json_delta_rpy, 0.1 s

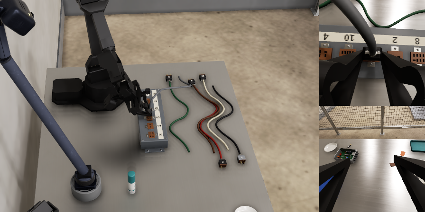R 291 -486 1060, 85 19 -49, 18 -98 -6, 66. L 230 278 925, 52 0 -86, -1 -100 0, 25. Camera 94 -945 2159, 10 71 -70, 99 -11 4

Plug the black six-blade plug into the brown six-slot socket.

{"left": {"position": {"x": 0.1, "y": -0.5, "z": -1.5}, "grip": 0.30}}
